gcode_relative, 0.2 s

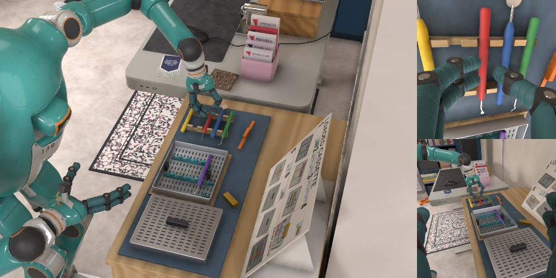R 402 -214 1046, 22 97 -7, 97 -22 -1, 126, tips 0 -75 146, 12 74 147, -12 74 147. L 468 376 799, 24 0 -97, 97 5 24, 13, tips 0 16 146, 12 -14 147, -12 -14 147. Base. Camera 968 -1088 2110, -24 69 -68, 95 32 0

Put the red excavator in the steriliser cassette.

T2 G91 G1 X1.4 Y-1.4 Z-13.2 A-0.4 B-0.2 C0.0 S12.9
